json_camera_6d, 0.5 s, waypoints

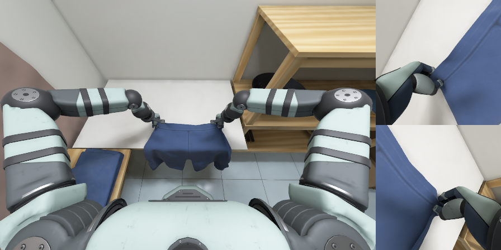R 172 14 692, 4 76 65, -9 -64 76, 0, tips 15 42 101, 20 53 107, 5 50 106, -10 43 103. L -171 13 689, -3 77 64, -11 63 -77, 0, tips 14 -44 99, 20 -51 105, 5 -48 105, -10 -43 102. Base. Head 0 57. Camera 625, 0 -54 -84
{"right": {"position": [0.172, 0.014, 0.692], "rotation": [-0.995, 0.089, -0.044, -0.091, -0.642, 0.761], "gripper": 0.000, "thumb": [0.015, 0.042, 0.101], "index": [0.020, 0.053, 0.107], "middle": [0.005, 0.050, 0.106], "ring": [-0.010, 0.043, 0.103]}, "left": {"position": [-0.171, 0.013, 0.689], "rotation": [0.993, 0.095, -0.062, -0.109, 0.635, -0.765], "gripper": 0.000, "thumb": [0.014, -0.044, 0.099], "index": [0.020, -0.051, 0.105], "middle": [0.005, -0.048, 0.105], "ring": [-0.010, -0.043, 0.102]}, "base": [0.000, 0.000, 0.000], "head": [-0.001, 1.000]}

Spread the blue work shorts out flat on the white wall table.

{"right": {"position": [0.173, -0.028, 0.721], "rotation": [-0.995, 0.089, -0.044, -0.091, -0.645, 0.759], "gripper": 0.000, "thumb": [0.019, 0.071, 0.080], "index": [0.017, 0.025, 0.092], "middle": [0.004, 0.036, 0.098], "ring": [-0.010, 0.043, 0.103]}, "left": {"position": [-0.170, -0.030, 0.718], "rotation": [0.993, 0.095, -0.063, -0.109, 0.637, -0.763], "gripper": 0.000, "thumb": [0.018, -0.069, 0.081], "index": [0.016, -0.025, 0.092], "middle": [0.004, -0.036, 0.098], "ring": [-0.010, -0.043, 0.102]}, "base": [0.000, 0.000, 0.000], "head": [0.002, 1.000]}
